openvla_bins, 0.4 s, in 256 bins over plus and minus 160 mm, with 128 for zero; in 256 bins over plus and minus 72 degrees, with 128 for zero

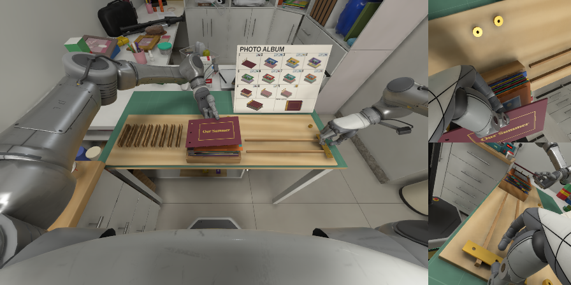R 476 7 606, -13 66 74, -99 -10 -9, 11, tips 16 31 123, 18 70 124, 6 47 80, -11 43 72. L 10 -94 562, 38 77 -52, -6 -54 -84, 0, tips 18 -44 134, 18 -57 135, 7 -48 68, -12 -47 60. Base. Head 0 55. Camera 536, 0 -57 -82

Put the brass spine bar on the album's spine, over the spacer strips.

128 132 134 128 128 128 27 128 128 128 128 128 128 128 128 128 128 128 128 128 134 136 128 129 127 0 128 128 129 128 129 127 128 128 128 128 128 128 128 128 128 128 128
